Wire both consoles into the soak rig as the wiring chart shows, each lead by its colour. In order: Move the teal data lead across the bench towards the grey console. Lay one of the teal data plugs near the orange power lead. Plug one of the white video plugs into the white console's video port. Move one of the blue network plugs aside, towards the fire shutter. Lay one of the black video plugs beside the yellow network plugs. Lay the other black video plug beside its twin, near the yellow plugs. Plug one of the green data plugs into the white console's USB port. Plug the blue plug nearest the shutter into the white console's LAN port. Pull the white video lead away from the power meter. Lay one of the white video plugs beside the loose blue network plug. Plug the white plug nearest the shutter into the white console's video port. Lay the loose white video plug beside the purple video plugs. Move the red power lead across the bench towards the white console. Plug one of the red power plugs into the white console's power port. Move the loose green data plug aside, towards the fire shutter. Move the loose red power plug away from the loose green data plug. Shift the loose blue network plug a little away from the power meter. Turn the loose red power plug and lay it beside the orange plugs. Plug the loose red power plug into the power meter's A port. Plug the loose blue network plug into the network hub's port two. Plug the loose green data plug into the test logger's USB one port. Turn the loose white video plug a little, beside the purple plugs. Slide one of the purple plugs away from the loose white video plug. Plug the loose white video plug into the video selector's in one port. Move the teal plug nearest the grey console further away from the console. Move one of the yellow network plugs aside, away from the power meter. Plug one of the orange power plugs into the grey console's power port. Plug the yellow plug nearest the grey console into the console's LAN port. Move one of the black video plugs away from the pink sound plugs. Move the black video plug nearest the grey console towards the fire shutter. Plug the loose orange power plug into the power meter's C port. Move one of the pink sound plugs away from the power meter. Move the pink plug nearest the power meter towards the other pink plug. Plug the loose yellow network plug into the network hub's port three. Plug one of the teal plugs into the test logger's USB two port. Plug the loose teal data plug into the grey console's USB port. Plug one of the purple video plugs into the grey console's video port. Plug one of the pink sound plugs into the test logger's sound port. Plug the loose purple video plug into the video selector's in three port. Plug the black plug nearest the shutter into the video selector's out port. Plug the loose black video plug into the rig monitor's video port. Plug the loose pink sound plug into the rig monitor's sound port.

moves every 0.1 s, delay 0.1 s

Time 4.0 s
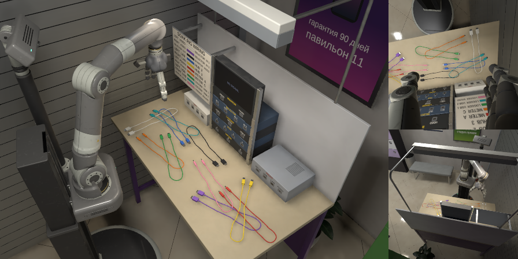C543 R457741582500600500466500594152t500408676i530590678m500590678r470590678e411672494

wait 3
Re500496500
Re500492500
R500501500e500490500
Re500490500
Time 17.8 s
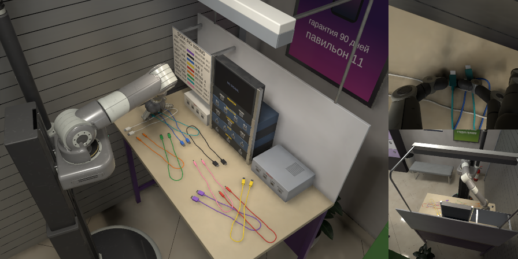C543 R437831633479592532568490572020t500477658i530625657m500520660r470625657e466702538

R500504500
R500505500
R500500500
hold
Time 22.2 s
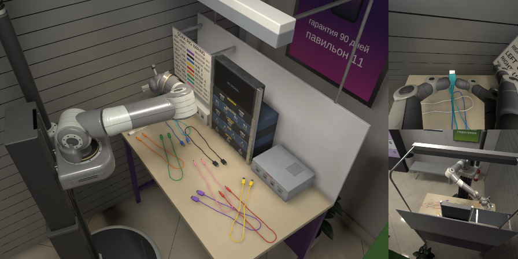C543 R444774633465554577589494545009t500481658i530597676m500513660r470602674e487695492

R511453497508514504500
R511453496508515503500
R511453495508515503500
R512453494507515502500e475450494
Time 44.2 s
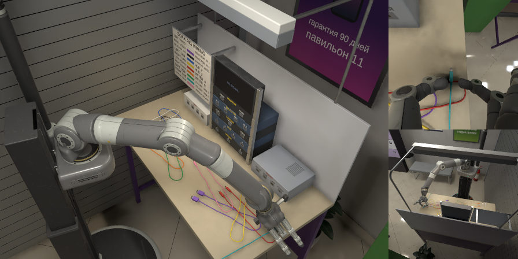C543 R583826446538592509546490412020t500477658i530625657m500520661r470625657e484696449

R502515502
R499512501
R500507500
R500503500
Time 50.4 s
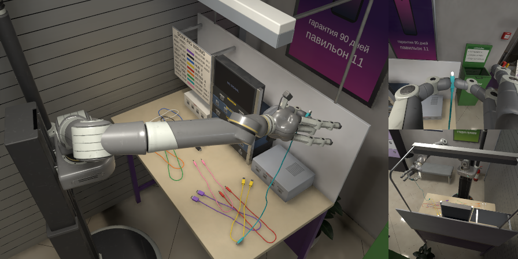C543 R589683457583527548551497414004t500484657i530595676m500511660r470595676e434657407

Rt500503499m500494497
hold
hold
Rr500501500
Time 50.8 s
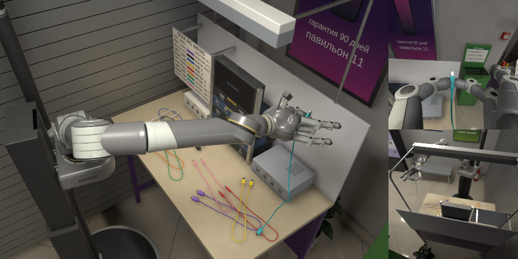C543 R589683457584527548550497414004t500483658i530594676m500511660r470593677e434657407

hold
hold
hold
hold
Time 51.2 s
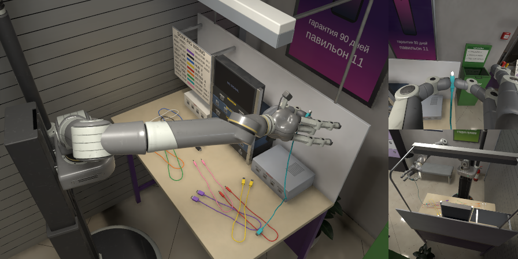C543 R588683457584527548550497414004t500483658i530594676m500511660r470595676e434657407

hold
hold
hold
hold
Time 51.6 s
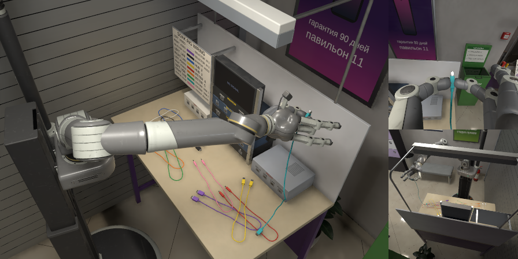C543 R588683457584527548550497414004t500483658i530594676m500511660r470595676e434657407

hold
hold
hold
hold
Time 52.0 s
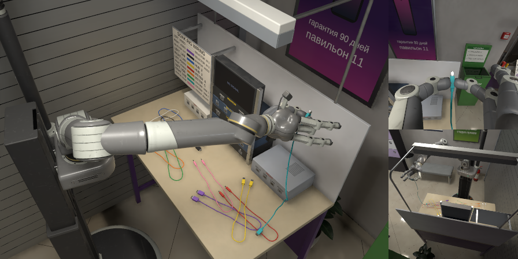C543 R588683457584527548550497414004t500483658i530594676m500511660r470595676e434657407

hold
hold
hold
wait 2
R490500504500496500500
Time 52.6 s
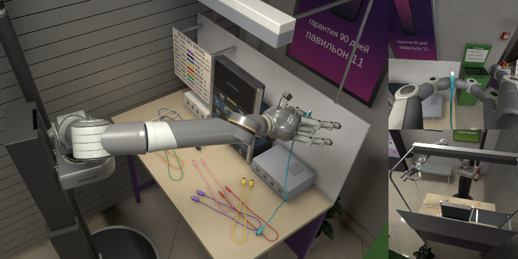C543 R588683457584527548550497414004t500483658i530594676m500511660r470595676e434657407

R478501508500491500500
R467501510500487500500t500504498i500501500m500493496
R460502512500485501500m500492495
R456503514500483501500t500505497m500491495
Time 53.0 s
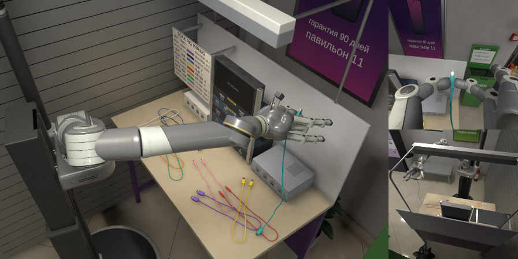C543 R580683461578527557560497420004t500483658i530594676m500511660r470595676e429660403

R455504514500482500500t500506497m500489494
R455506511500481500500t500507496m500488493
R456508508500481501500t500508496m500487492e489519485
R456510508500481501500
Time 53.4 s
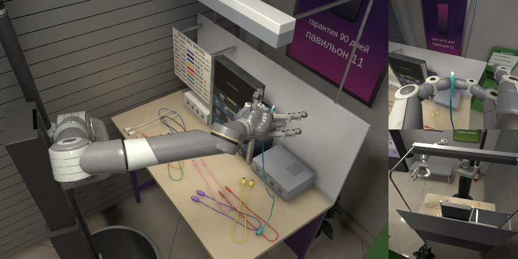C543 R560685467561528574578497437003t500484657i530595676m500510660r470595676e421665396

R457513508500481501500
R457515509499481501500
R458519510499481501500
R459522511499482501500
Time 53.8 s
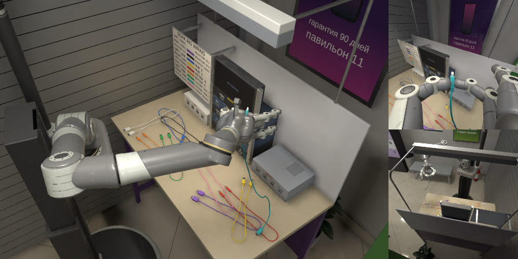C543 R540690470539529587592497460003t500484657i530595676m500510660r470595676e416672391

R461525513498483501500
R463528515497484500500
R466530516497485500500
R467532517496486501500
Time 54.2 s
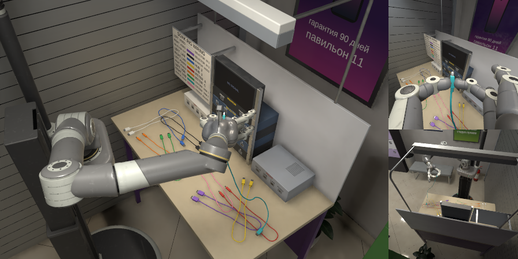C543 R522701476517531593599496483003t500484657i530595676m500510660r470595676e415677388

R469533518495487501500e504507498
R470533519495489500500
R471534519494490500500
R472535518494490499500
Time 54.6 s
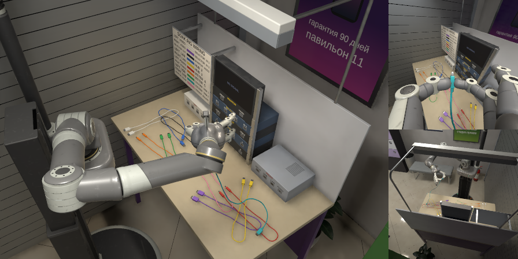C543 R508716484500537593600496502003t500484657i530595676m500510660r470595676e416680387

R474534518494491499500
R474535519494492499500
R474535519494492499500
R476533518493492498500e509500503
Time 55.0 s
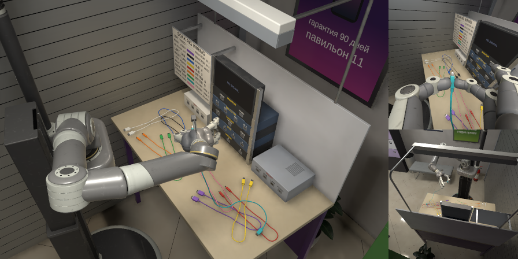C543 R496732492488545589599495516003t500484657i530595676m500510660r470595676e418681387

R479530516494493498500
R482525513495495498500
R486518510496497499500
R492510505
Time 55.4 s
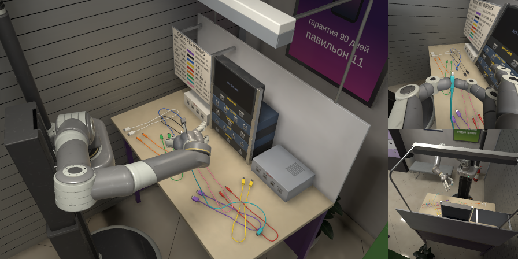C543 R486745499480552583596494526003t500484657i530595676m500510660r470595676e421681388

R498503501499499499500t500506497m500489494
Ri500499500m500490495
Rt500503499m500494497r500499500
hold
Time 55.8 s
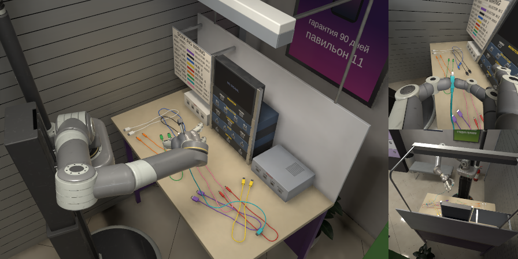C543 R484748501479554582596494528003t500484657i530594676m500510660r470595676e422680389

hold
Rr500501500
hold
hold
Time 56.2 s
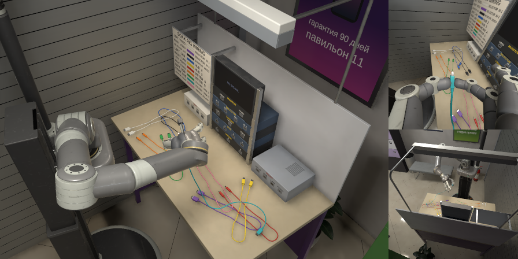C543 R484748501479554582596494528004t500484658i530594676m500511660r470594677e422680389

hold
hold
hold
hold
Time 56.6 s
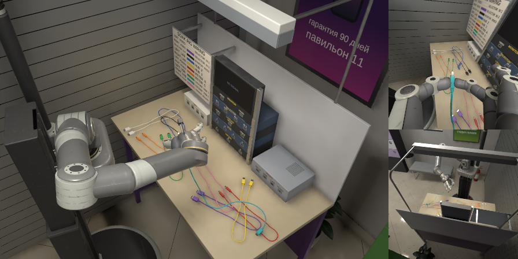C543 R484748501479554582596494528004t500483658i530594676m500511660r470595677e422680389

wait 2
R496508507498499500500
R490518514496498499500
R485526519495497498500t500504498i500501500m500493496
R480530521494496498500m500492495
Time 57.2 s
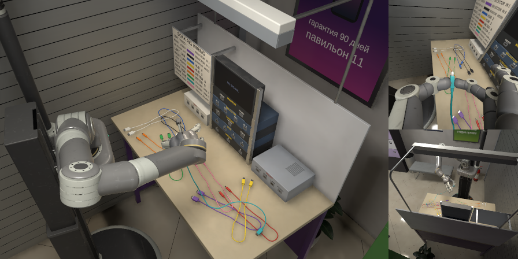C543 R481753505478557579595494530004t500483658i530594676m500511660r470595677e424680390

R478533523494496497500t500505497m500490495
R478534524493496496500t500506497m500489494e523497513
R478534523493496496500t500507496m500488493e526495517
R479534522493496496500t500508496m500487492e528490520
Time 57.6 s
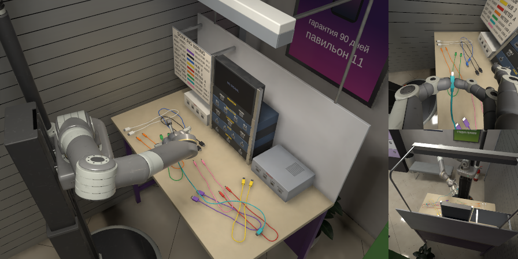C543 R471769515475565572593494537003t500484657i530595676m500510660r470595677e434679394

R479535522493497496500e532490526
R479536523492497496500e536488532
R480536522492497495500
R481535521493498495500
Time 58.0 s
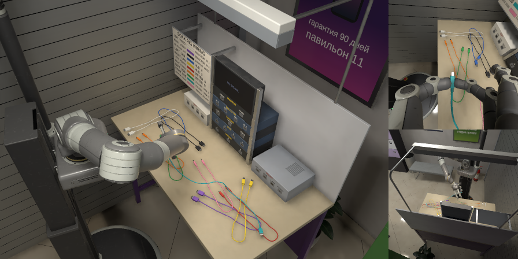C543 R462785525475574563590493543003t500484657i530595676m500510660r470595677e448675405

R484532518493498496500e536486548
R486528516494499496500e532486552
R487526514494499496500
R488524513495499496500
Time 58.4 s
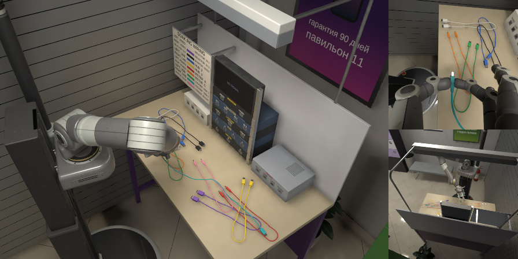C543 R455799533478580555588492546003t500484657i530595676m500510660r470595677e465671426

R490523513495499497500
R490522512495499497500
R490523512495499497500
R490523512495499497500e510497567
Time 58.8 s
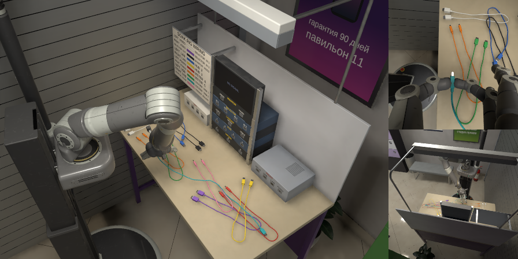C543 R450810538480585549587492549003t500484657i530595676m500510660r470595677e475666453

R490524512495499496500e507503562
R490527512495500496500e505509564
R489532514494500496500e503516567
R489531514494499495500e499517562
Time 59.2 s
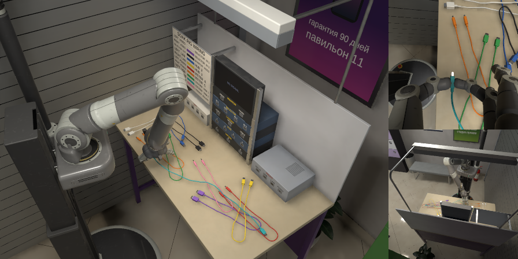C543 R446822544484589543586491550003t500484657i530595676m500510660r470595677e479668480

R491526510494499496500e496515551
R494515505496500497500e495508534
R497508502e498505515
Re501504502
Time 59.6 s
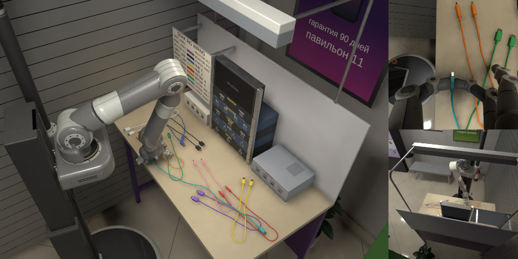C543 R443831547491592538585488551003t500484657i530595676m500510660r470600674e478674501

R500504502
hold
R500500500500500500500
hold
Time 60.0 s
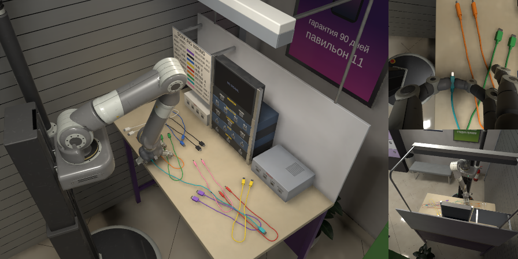C543 R443831547493592538585486550003t500484657i530595676m500510660r470599674e477674504

hold
hold
hold
hold
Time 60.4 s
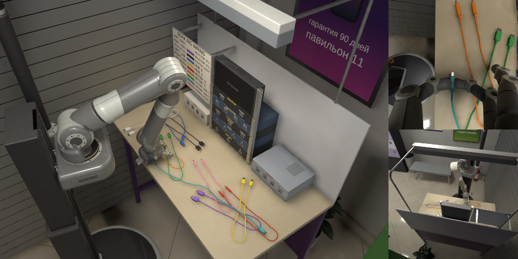C543 R443831547493592538585485550003t500484657i530595676m500510660r470598675e477674504

R500500500500500500500
hold
hold
hold
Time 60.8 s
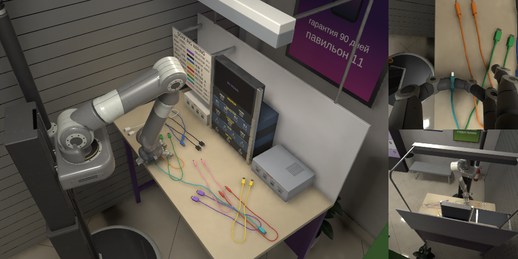C543 R443831547494592538585485550003t500484657i530595676m500510660r470597676e477674505

R500500500500500500500
hold
hold
hold
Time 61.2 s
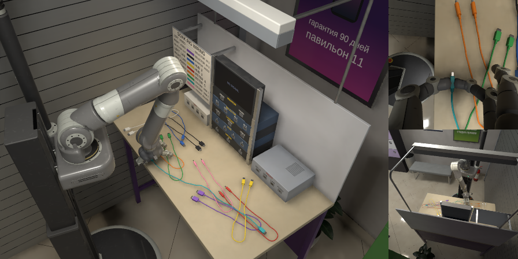C543 R443831547494592538585484550003t500484657i530595676m500510660r470597676e477674505

Rt500506497m500489494
Rt500502499m500496498r500499500
Rt500499500m500501500r500501500
Rt500498500m500502500r500500501
Rt500497500m500503500r500499500
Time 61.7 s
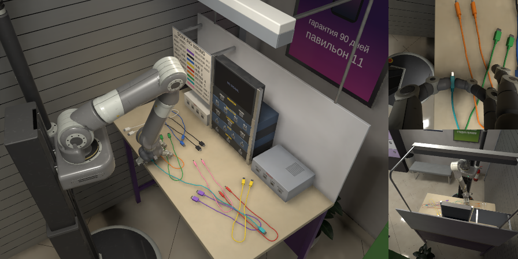C543 R443831547494592538585485550006t500483657i530595676m500512661r470597675e477674505

Rt500496500m500503500r500499500
Rt500493500i500515492m500508499r500507496
Rt500495500i500517491r500518489
Rt500498500i500520487r500520487
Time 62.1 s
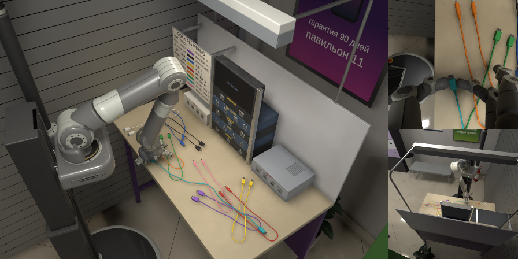C543 R443831547494592538585485550017t500478658i530603673m500518660r470601673e477674505

Ri500515489m500501500r500517488
Ri500512490r500512491
Ri500508494
Rr500503497
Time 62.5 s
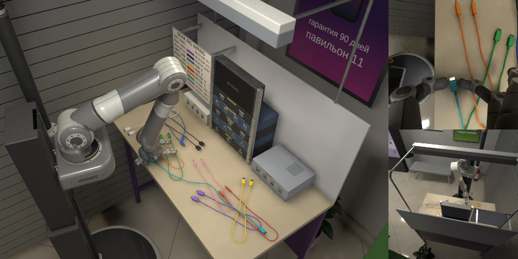C543 R443831547494592538585485550020t500477657i530621660m500520660r470623659e477674505

Ri500502499r500501499
hold
R500498500t500496500m500505500
R499488502t500495500m500506500
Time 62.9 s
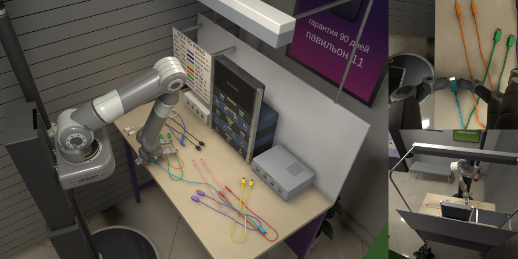C543 R443831547494592538585485550020t500477657i530624657m500520660r470625657e477674505

R497477505500499500500
R496472510501494501500
R496472515502488502500
R496479516503484502500
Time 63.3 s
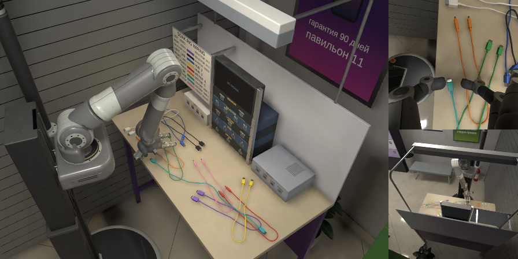C543 R442821551491592539582485555030t500472657i530624657m500526660r470625657e473665503

R496486517503482503500
R496492520503482503500
R496496522503482503500
R495498523502482504500
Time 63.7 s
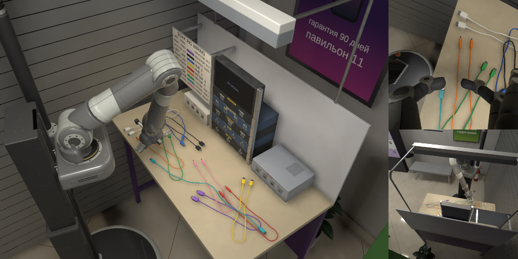C543 R440815559478590538565484575031t500472657i530624657m500526660r470625657e473662497

R494499524502482504500
R494500524502482504500
R494500523502482504500
R493500521502482504500
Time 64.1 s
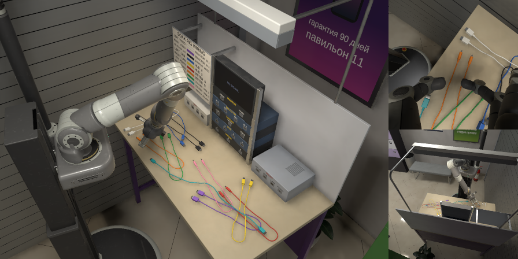C543 R437815569463587532542485590031t500472657i530624657m500526660r470625657e479672494

R492500520502482504500
R492500519501482504500
R492500518501483504500
R492500517500483504500
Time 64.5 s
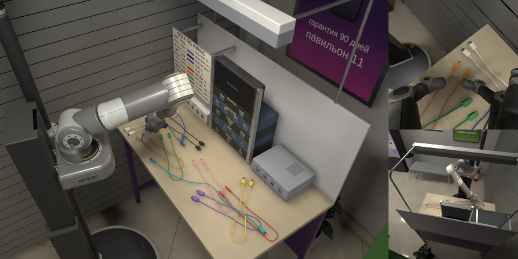C543 R433815578450584521516485598031t500472657i530624657m500526660r470625657e483683496

R492500516500482504500
R490499516500482504500
R489500515499482503500
R487500516499482503500
